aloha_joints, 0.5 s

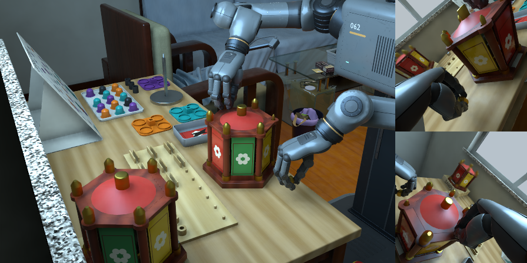R joints 62 64 -45 107 -112 67 -148, 568 -78 167, 7 5 -100, 92 39 9, 0, tips 22 41 121, 24 51 124, 6 60 126, -13 48 121. L joints 36 73 -49 129 46 -54 43, 544 157 56, 7 -2 -100, -89 45 -7, 7, tips 16 -34 122, 24 -57 124, 6 -57 125, -13 -51 121. Torso joints 498. Base. Camera 1121 754 627, -42 -77 -48, -87 50 -3
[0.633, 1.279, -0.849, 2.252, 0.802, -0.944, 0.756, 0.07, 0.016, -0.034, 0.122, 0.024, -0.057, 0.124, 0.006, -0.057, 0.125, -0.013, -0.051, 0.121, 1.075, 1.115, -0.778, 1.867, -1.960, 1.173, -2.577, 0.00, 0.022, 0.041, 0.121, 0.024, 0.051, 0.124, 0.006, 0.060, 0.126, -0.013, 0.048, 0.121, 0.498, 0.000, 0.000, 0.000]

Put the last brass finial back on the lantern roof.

[0.709, 1.329, -0.779, 2.292, 0.942, -1.011, 0.739, 0.00, 0.020, -0.057, 0.114, 0.023, -0.042, 0.118, 0.006, -0.047, 0.121, -0.013, -0.051, 0.121, 1.075, 1.118, -0.776, 1.864, -1.960, 1.175, -2.579, 0.52, 0.017, 0.009, 0.124, 0.027, 0.082, 0.125, 0.006, 0.080, 0.125, -0.016, 0.080, 0.121, 0.498, 0.000, 0.000, 0.000]
